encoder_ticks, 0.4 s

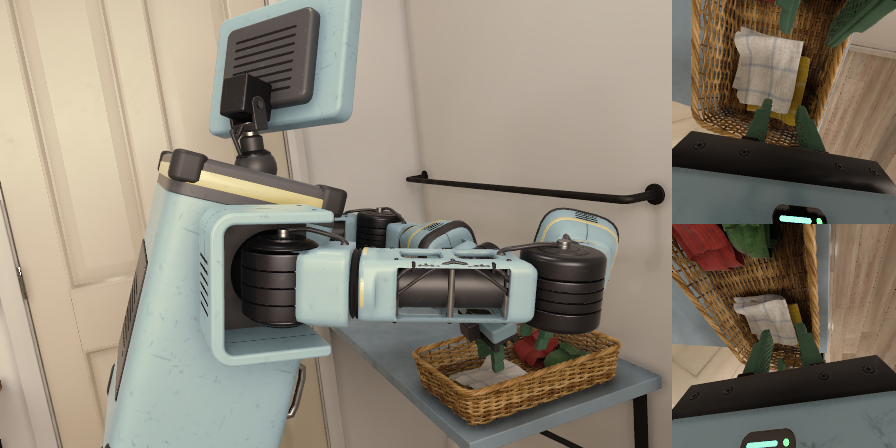R joints 103 28 -85 78 102 -82 -132, 541 -106 929, -17 31 -94, -2 -95 -31, 32. L joints 102 -13 -93 75 66 -103 85, 451 -94 907, 24 30 -93, -1 -95 -31, 32. Torso joints 444. Base. Camera -94 -882 1352, 33 93 -17, 93 -35 -13
3223,2372,1077,2939,3207,1117,542,32,3213,1905,986,2906,2804,871,3013,32,444,0,0,2048

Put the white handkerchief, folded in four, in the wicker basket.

3267,2326,1062,2912,3195,1054,567,32,3223,1955,1029,2979,2817,889,3045,32,443,0,0,2048
